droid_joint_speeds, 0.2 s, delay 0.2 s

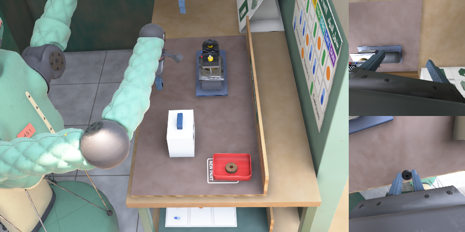R joints 111 0 -93 103 -70 83 87, 514 298 95, -1 0 -100, 26 -97 0, 26. L joints 16 113 -1 111 117 -96 19, 533 619 238, 0 0 -100, 0 100 0, 110. Torso joints 473. Camera 1005 -724 1125, -27 62 -73, 95 31 -9

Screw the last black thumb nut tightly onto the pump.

[0.04, -0.05, 0.16, -0.24, 0.04, 0.24, -0.79, 1.00, 0.00, 0.00, 0.00, 0.00, 0.00, 0.00, 0.00, 0.00, 0.000]
